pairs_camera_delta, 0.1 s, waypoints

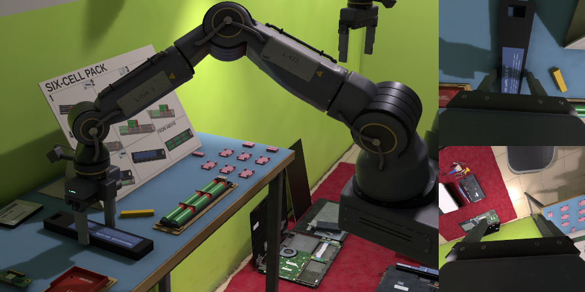R 357 -242 1658, 0 93 37, -70 27 -67, 110. L -241 165 1251, 0 93 37, 52 -32 79, 67. Base. Camera 637, 0 -93 -37

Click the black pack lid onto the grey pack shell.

R: position x=+0 y=+0 z=+1 rotation rx=+0.0 ry=+0.0 rz=+0.1 | L: position x=+0 y=+0 z=-1 rotation rx=+0.0 ry=+0.3 rz=+0.1 grip=-40 | base forward=+0 left=+0 turn_left=+0.0
